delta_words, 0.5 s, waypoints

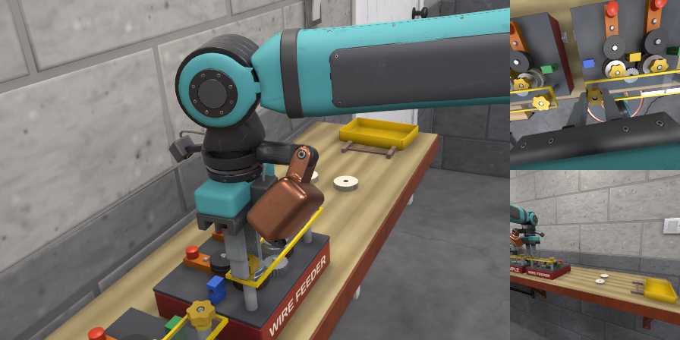R -42 344 483, 0 100 0, 43 0 90, 26. Camera 1350, -4 42 91, 100 9 0

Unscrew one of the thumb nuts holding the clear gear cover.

R right 0 ccw 1 open 14
